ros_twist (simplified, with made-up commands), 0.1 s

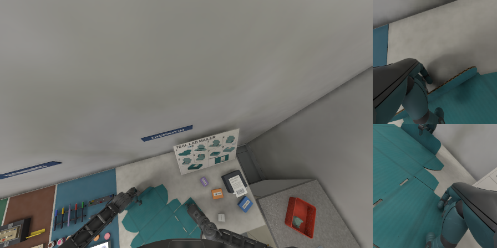R 41 -41 4, -1 0 -100, 70 71 0, 36, tips 15 11 111, 15 81 112, 6 44 74, -10 40 66. L 117 308 22, -40 -36 -84, -62 -57 54, 36, tips 15 -12 111, 15 -83 113, 6 -43 75, -10 -40 66. Base. Head 0 66. Camera 220 0 995, 41 0 -91, 0 -100 0

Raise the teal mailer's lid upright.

right_twist: {linear: {x: 0.000, y: 0.000, z: 0.000}, angular: {x: 0.00, y: 0.00, z: 0.00}}
right_gripper: {position: 0.035}
right_thumb: {thumb_x: 0.000, thumb_y: 0.000, thumb_z: 0.000}
right_index: {index_x: 0.000, index_y: 0.000, index_z: 0.000}
right_middle: {middle_x: 0.000, middle_y: 0.000, middle_z: 0.000}
right_ring: {ring_x: 0.000, ring_y: 0.000, ring_z: 0.000}
left_twist: {linear: {x: -0.028, y: -0.031, z: 0.002}, angular: {x: 0.00, y: 0.00, z: 0.00}}
left_gripper: {position: 0.038}
left_thumb: {thumb_x: 0.000, thumb_y: 0.000, thumb_z: 0.000}
left_index: {index_x: 0.000, index_y: 0.000, index_z: 0.000}
left_middle: {middle_x: 0.000, middle_y: 0.000, middle_z: 0.000}
left_ring: {ring_x: 0.000, ring_y: 0.000, ring_z: 0.000}
cmd_vel: {linear: {x: 0.000, y: 0.000}, angular: {z: 0.00}}
head: {pan: 0.00, tilt: 0.00}
